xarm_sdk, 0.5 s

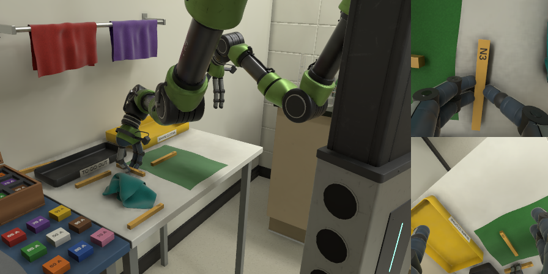R 642 -184 202, 16 6 -98, -97 20 -15, 126, tips 0 -75 146, 12 74 147, -12 74 147. L 606 178 17, 0 0 -100, -32 95 0, 8, tips 0 13 145, 12 -12 147, -12 -12 146. Base. Camera -380 614 549, 74 -56 -37, -60 -80 2
right.set_servo_cartesian([642.4, -184.2, 201.9, -171.4, 5.1, -101.0])
right.set_gripper_position(850)
right.move_thumb(0.0, -74.9, 145.6)
right.move_index(11.5, 73.7, 146.7)
right.move_middle(-11.5, 73.7, 146.7)
left.set_servo_cartesian([606.4, 177.5, 17.1, -179.9, 0.0, -161.5])
left.set_gripper_position(53)
left.move_thumb(0.0, 12.8, 145.0)
left.move_index(11.5, -12.2, 146.6)
left.move_middle(-11.5, -12.0, 146.3)
base.move(0.0, 0.0, 0.0)

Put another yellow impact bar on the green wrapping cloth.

right.set_servo_cartesian([642.3, -184.3, 201.8, -171.4, 5.1, -101.0])
right.move_thumb(0.0, -74.8, 145.6)
right.move_index(11.5, 73.6, 146.8)
right.move_middle(-11.5, 73.6, 146.8)
left.set_servo_cartesian([605.8, 175.5, 38.2, -179.9, -0.1, -163.1])
left.set_gripper_position(0)
left.move_thumb(0.0, 3.7, 141.1)
left.move_index(11.5, -3.5, 143.1)
left.move_middle(-11.5, -4.4, 143.1)
